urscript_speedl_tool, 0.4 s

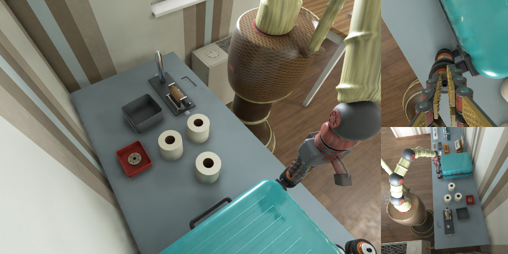R 312 611 242, 0 100 1, -99 0 -16, 8. Base. Camera 828, -1 83 56, 100 2 0

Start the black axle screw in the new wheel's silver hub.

speedl(in_tool([-0.002, 0.000, -0.002, 0.00, 0.00, 0.00]), a=5)
rq_move(210)
set_base([0.000, 0.000, 0.000])
